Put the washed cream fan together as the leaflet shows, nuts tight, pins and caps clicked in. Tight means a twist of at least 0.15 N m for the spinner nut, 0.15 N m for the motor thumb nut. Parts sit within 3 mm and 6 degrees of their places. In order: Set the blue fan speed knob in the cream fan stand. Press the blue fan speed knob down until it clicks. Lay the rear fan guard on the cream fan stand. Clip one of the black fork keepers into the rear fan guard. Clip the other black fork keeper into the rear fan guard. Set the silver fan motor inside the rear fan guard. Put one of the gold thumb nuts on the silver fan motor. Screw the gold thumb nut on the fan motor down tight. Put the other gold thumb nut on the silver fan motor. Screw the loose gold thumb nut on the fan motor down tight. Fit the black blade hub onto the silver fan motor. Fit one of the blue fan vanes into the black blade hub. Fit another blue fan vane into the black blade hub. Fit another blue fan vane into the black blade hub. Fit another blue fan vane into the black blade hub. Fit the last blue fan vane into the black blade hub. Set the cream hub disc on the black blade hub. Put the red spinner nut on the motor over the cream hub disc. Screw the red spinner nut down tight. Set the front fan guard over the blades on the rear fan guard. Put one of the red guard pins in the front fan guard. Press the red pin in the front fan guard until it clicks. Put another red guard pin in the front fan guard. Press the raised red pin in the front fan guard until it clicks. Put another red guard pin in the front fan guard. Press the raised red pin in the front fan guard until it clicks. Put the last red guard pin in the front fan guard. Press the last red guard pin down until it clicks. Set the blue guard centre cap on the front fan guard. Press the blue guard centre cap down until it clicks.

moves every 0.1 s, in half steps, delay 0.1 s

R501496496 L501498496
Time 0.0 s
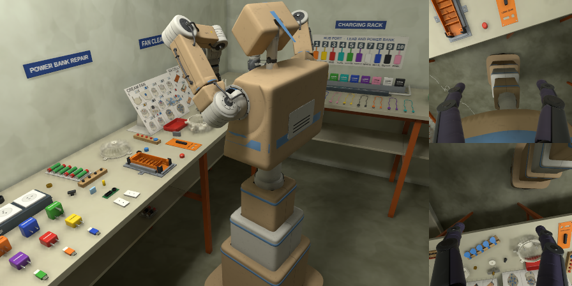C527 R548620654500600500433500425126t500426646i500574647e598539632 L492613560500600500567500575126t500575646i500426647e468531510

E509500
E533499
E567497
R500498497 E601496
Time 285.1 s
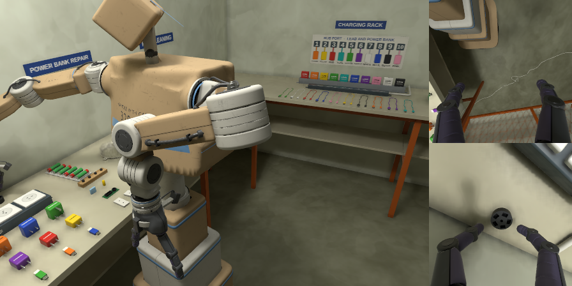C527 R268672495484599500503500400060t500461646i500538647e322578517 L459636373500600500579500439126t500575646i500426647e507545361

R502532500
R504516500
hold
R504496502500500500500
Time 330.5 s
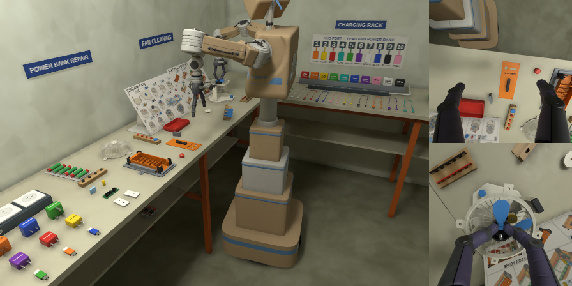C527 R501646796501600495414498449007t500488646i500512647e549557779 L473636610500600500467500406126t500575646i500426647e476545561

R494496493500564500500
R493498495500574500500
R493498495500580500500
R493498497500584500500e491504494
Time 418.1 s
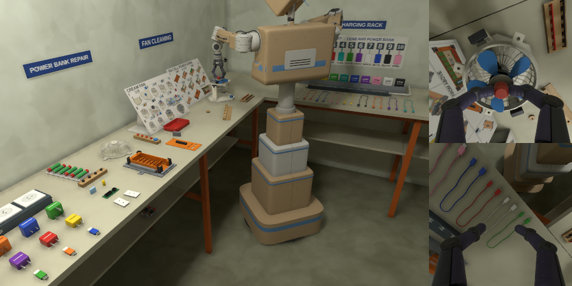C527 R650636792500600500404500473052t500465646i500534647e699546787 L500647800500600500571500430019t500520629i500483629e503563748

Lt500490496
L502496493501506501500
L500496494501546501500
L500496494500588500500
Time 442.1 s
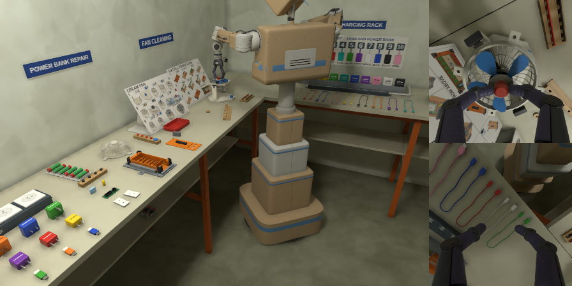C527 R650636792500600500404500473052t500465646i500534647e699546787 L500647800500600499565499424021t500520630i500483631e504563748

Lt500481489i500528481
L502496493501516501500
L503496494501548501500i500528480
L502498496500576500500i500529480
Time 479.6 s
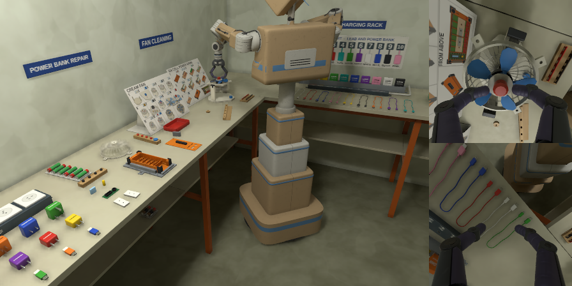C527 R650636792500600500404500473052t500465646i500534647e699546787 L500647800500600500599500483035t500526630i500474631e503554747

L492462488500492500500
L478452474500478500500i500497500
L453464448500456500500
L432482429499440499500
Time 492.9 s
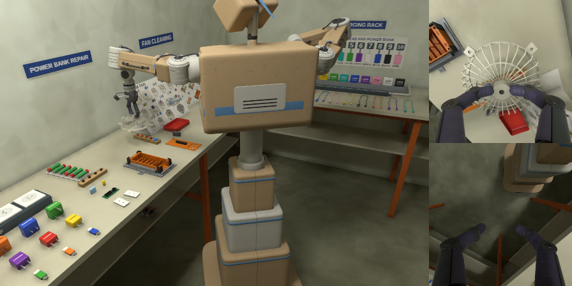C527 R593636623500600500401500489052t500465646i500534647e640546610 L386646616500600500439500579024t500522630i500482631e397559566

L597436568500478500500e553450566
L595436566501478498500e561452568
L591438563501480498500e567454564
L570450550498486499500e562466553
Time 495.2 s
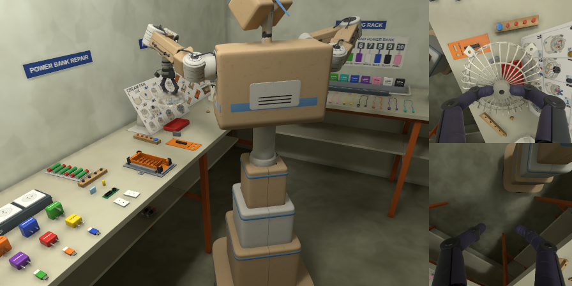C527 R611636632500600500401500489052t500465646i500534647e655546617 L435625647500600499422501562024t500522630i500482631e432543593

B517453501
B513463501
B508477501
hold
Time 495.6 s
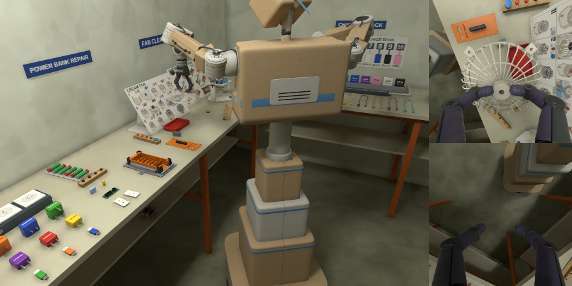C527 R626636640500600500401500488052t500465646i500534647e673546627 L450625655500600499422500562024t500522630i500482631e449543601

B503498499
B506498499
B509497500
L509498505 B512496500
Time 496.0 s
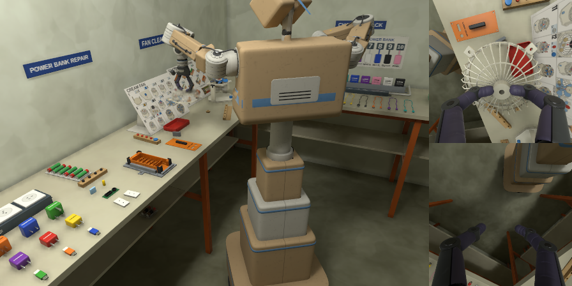C527 R627636642501600500401501488052t500465646i500534647e675546629 L452625656501600500422501562024t500522630i500482631e451543604

B516495500
B520493500
B523492500
B526491500
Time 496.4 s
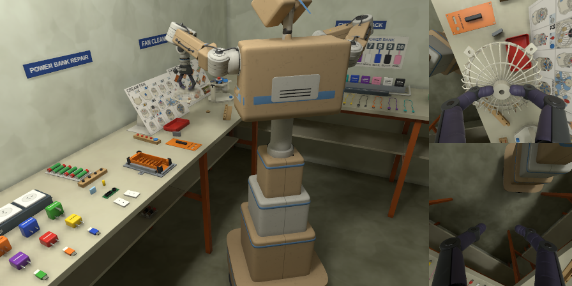C527 R629636648500600500401500488052t500465646i500534647e677546636 L454626663500600499422501562024t500522630i500482631e453543611

B529490500
B531489500
B534488500
B537487500
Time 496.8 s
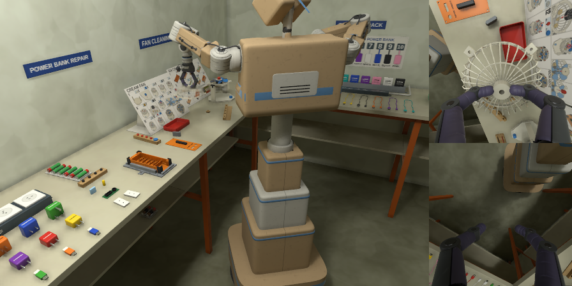C527 R632636662500600500401500488052t500465646i500534647e679546648 L457626677500600500422501562024t500522630i500482631e456543623

B538486500
B540486500
B542485500
B543484500
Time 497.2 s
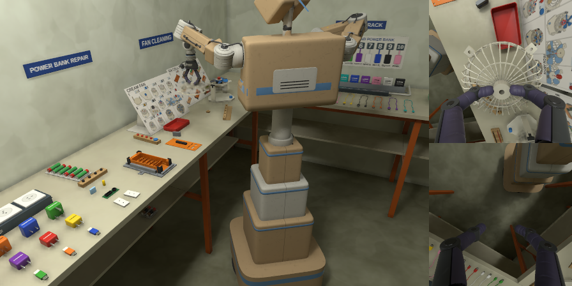C527 R636636679500600500401500488052t500465646i500534647e683546664 L460625694500600500422501562024t500522630i500482631e459543639

B544484500
B546484499
B546484499
B547483500
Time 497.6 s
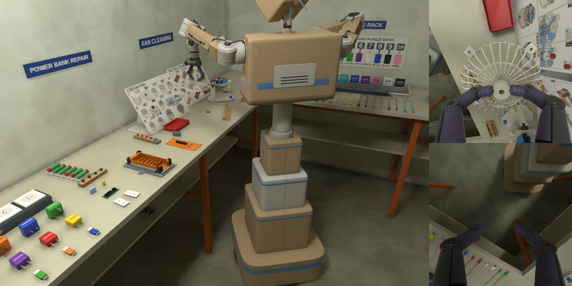C527 R640636698500600500401500488052t500465646i500534647e687546683 L465625713500600500422501562024t500522630i500482631e464543658

B547483500
B546483500
B546483500
B545484500
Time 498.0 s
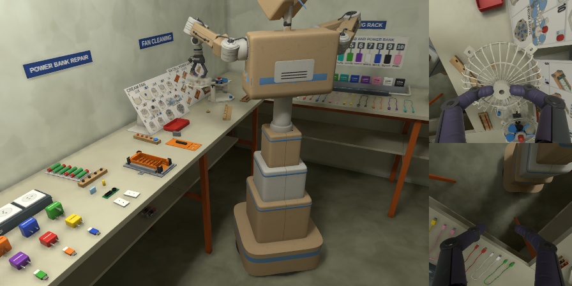C527 R645636718500600500401500488052t500465646i500534647e692546703 L469626734500600500422501562024t500522630i500482631e468543678

B544485499
B543485499
B542485500
B540485500
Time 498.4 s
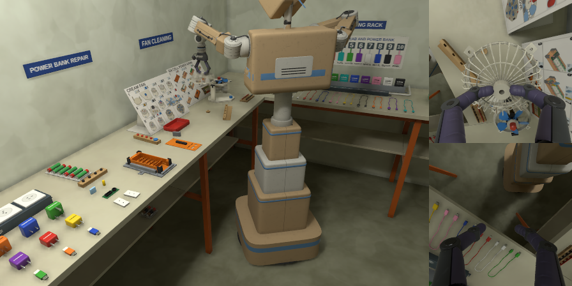C527 R649636737500600500401500489052t500465646i500534647e696546722 L473626753500600499422501562024t500522630i500482631e472543698

B539486500
B537487500
B535488500
B531489500
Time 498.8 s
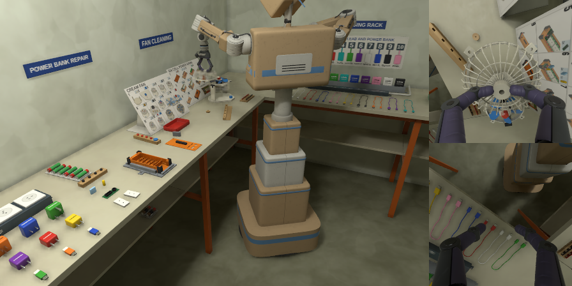C527 R653636752500600500401500489052t500465646i500534647e700546739 L477625767500600500422501562024t500522630i500482631e476543714

B528490500
B526490500
B523491500
B519493500
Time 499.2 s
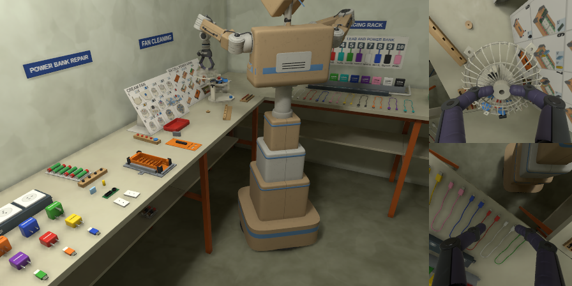C527 R656636766500600500401500489052t500465646i500534647e703546752 L480625781500600500422501562024t500522630i500482631e479543727

B517494500
B513495500
B510497500
B506498499
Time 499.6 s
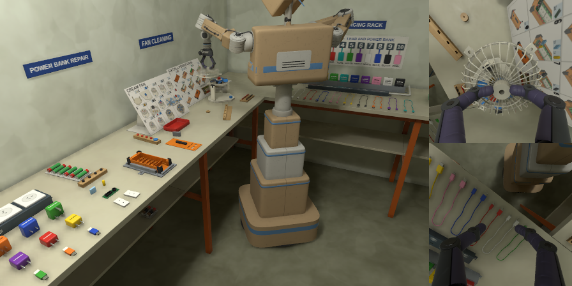C527 R657636772500600500401500489052t500465646i500534647e705546759 L481625787500600499422501562024t500522630i500482631e481543734

hold
hold
hold
hold
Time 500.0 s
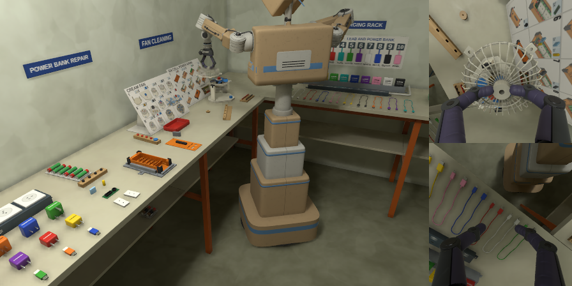C527 R658636773500600500401500489052t500465646i500534647e705546761 L482625789500600500422500562024t500522630i500482631e481543736

hold
L519500508500504500500
L539506518501508498500
L562528531503512500500
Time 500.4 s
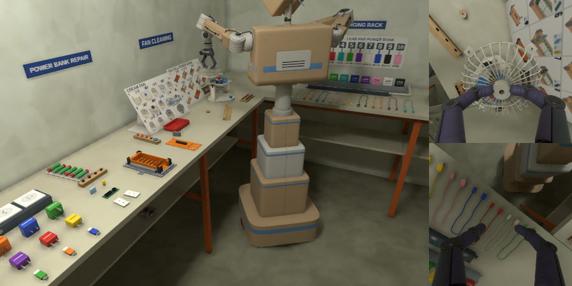C527 R658636773500600500401500489052t500465646i500534647e705546761 L484626790501600499423501564024t500522630i500482631e482543737

L574548538504516498500
L569550536502514497500
L550538527501510498500
L527520511503506500500
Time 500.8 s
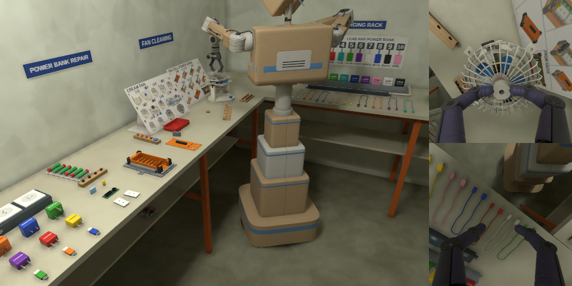C527 R658636774500600500401500489052t500465646i500534647e705546761 L498635798502600500429501571024t500522630i500482631e489549744

L510504500
hold
hold
L500498497500488500500
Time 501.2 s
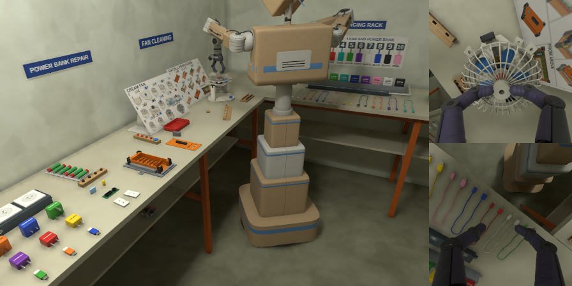C527 R658636773500600500401500489052t500465646i500534647e705546761 L500637799502600502431500572024t500522630i500482631e491550746

L502500497498474499500
L501500496498468499500
L502500494500470500500
L501504496500474500500
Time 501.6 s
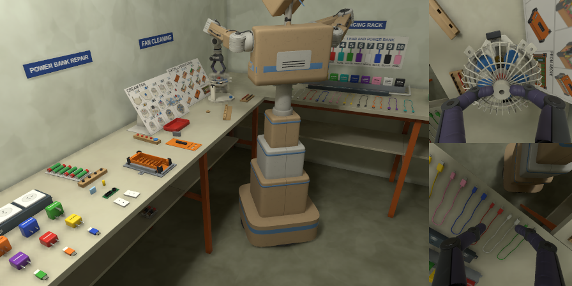C527 R658636774500600500401500489052t500465646i500534647e705546761 L500637799502600501419501559024t500522630i500482631e491551746

L501508496500482500500
L501506496500490500500
hold
hold
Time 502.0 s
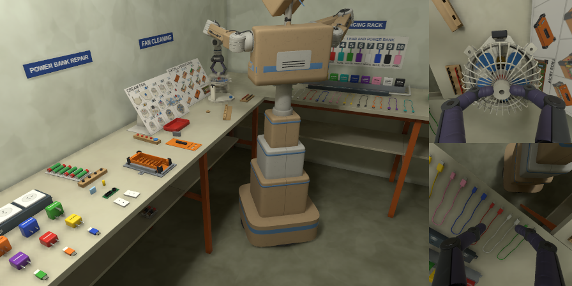C527 R658636773500600500401500489052t500465646i500534647e705546761 L500639799502600501413501550024t500522630i500482631e491553746

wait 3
L501498496
L501500496
L501502496
hold
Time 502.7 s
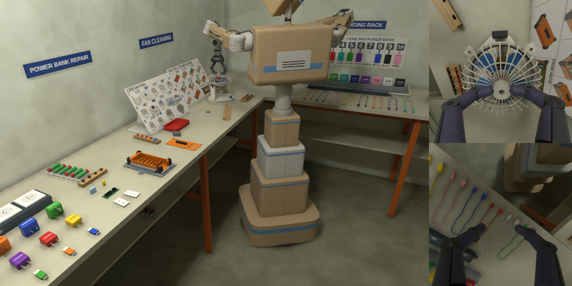C527 R658636773500600500401500489052t500465646i500534647e705546761 L500640799502600501413501550024t500522630i500482631e491553746

L500502497
L500504497
L501506496
L501506496
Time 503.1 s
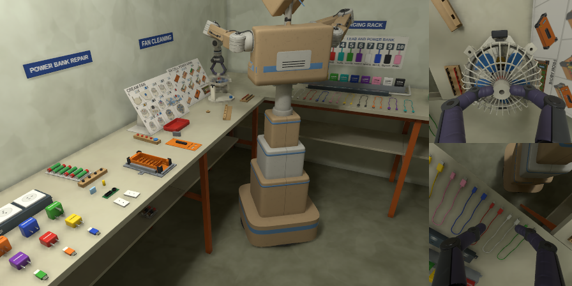C527 R658636773500600500401500489052t500465646i500534647e705546761 L500641799502600501413501550024t500522630i500482631e491554747

L501504496
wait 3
Li500511495
Lt500497499i500506498
Lt500501500i500500501
Lt500503500i500498500
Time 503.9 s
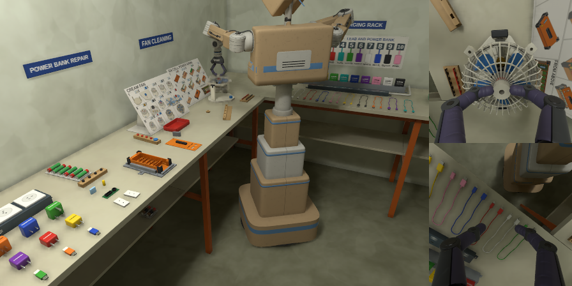C527 R658636773500600500401500489052t500465646i500534647e705546761 L500642799502600501413501550024t500522630i500482631e491555747

Lt500504500i500496500
Lt500510501i500488499
Lt500508501i500488499
Lt500504500i500492499
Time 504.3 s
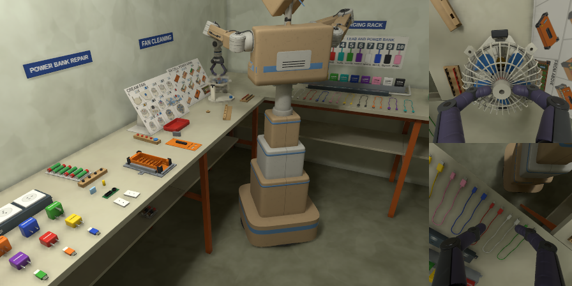C527 R658636773500600500401500489052t500465646i500534647e705546761 L500642799502600501413501550038t500530631i500475631e491555747

Lt500499499
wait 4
L500494497
L500490497
L501486496
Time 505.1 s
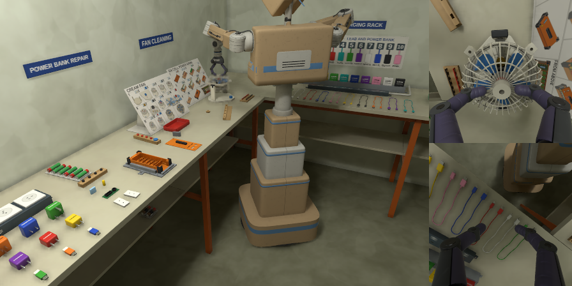C527 R658636773500600500401500489052t500465646i500534647e705546761 L500642799502600501413501550044t500531630i500470630e491555747

L501482496
L501478496
L501474496t500498500i500501500
L499466492t500496499i500503499
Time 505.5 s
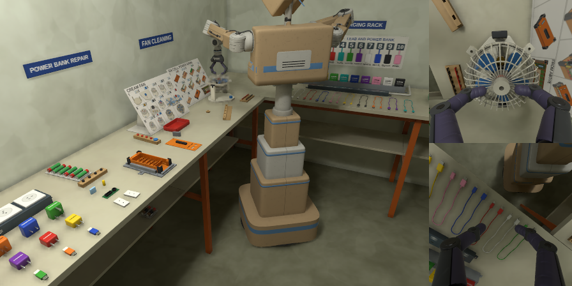C527 R658636773500600500401500489052t500465646i500534647e705546761 L500639799502600501413501550044t500531630i500470630e491553746

L494454485t500491497i500512496e499470492
L475460460500496500500t500496499i500505499e471464469
L453486427500492500500t500492498i500512496e436478445
L437512405500490500500t500503502i500497502
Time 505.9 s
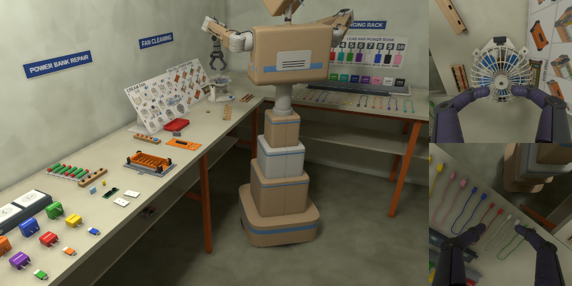C527 R658636774500600500401500489052t500465646i500534647e705546761 L498631796502600502413500549030t500524628i500477628e487547742

L432522401498490499500
L441520413497490500500i500494503
L456516433497492500500
L476508459
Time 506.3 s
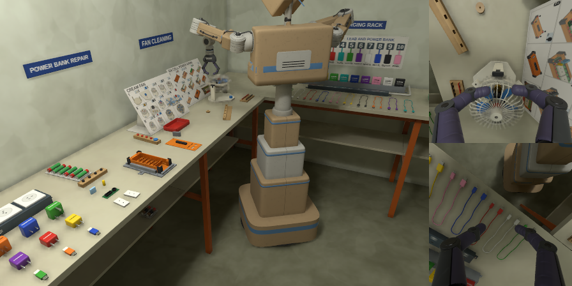C527 R658636773500600500401500489052t500465646i500534647e705546761 L486634779502600502410501543033t500526630i500476629e470548726

hold
hold
hold
hold
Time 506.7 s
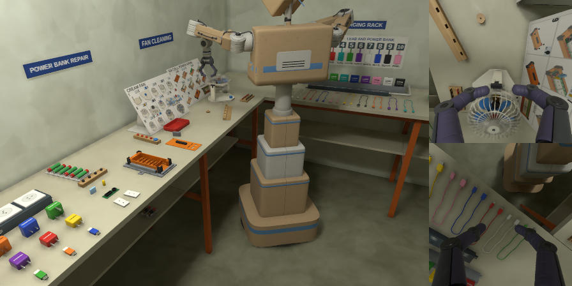C527 R658636773500600500401500489052t500465646i500534647e705546761 L481636772501600501409501541036t500527630i500475630e467550722

hold
hold
L501496498
hold
L501496498
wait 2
B500501501
B498506509
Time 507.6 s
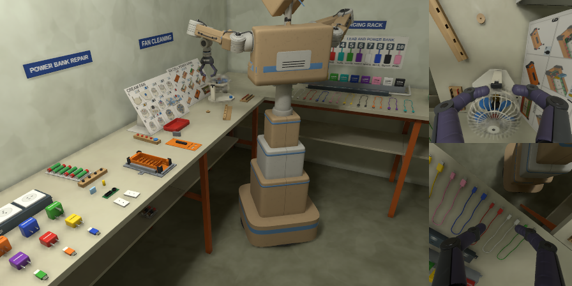C527 R658636773500600500401500489052t500465646i500534647e705546761 L481636772501600501409501541036t500527630i500475630e467550722

B494516523
B490527538
B486536552
B483543563
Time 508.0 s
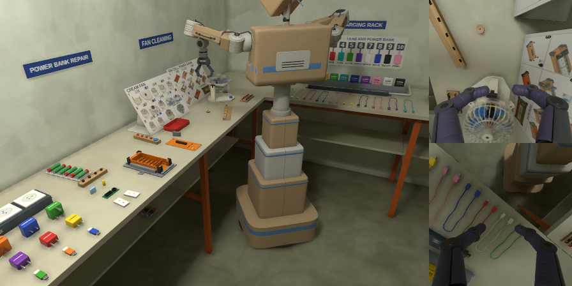C527 R648637774500600500401500483052t500465646i500534647e694546764 L472636763501600501407500536036t500527630i500475630e460550711

B481548570
B479551575
B479551575
B481548571
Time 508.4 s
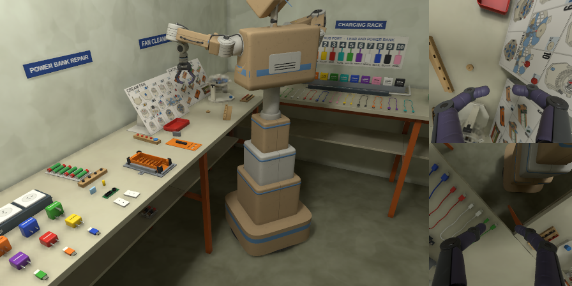C527 R611636771500600500407500464052t500465646i500534647e661546771 L441636726501600501401501517036t500527630i500475630e440549673

B483544564
B486537553
B490527538
B494515522
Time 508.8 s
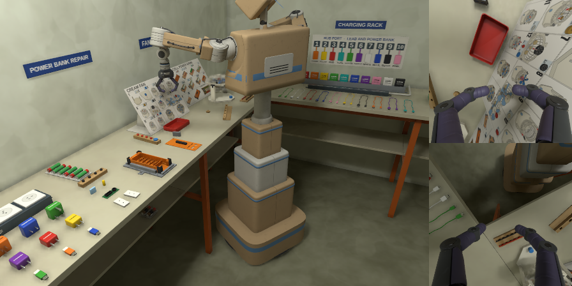C527 R579636762501600500415501448052t500465646i500534647e628546771 L420636687501600502400501499036t500527630i500475630e429549636

hold
hold
hold
hold
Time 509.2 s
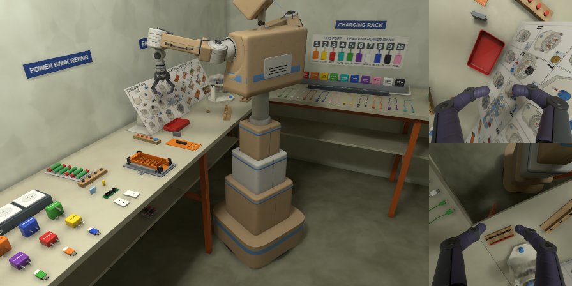C527 R573636760500600500417500444052t500465646i500534647e622546770 L417636678501600502400501495036t500527630i500475630e427549628

hold
hold
hold
hold
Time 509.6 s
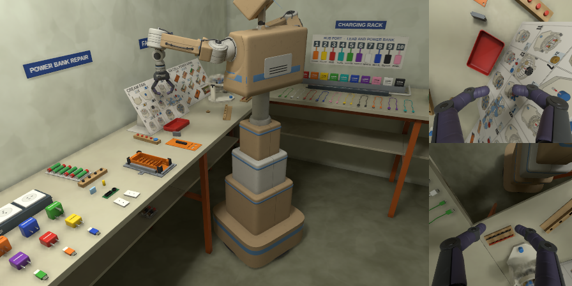C527 R573636760500600500417500444052t500465646i500534647e621546770 L417636678501600502400501495036t500527630i500475630e427550627

L485488478500498500500t500494500i500505500
L463480453500494500500
L443470429500492500500
L430468415498490501500t500499499i500502499
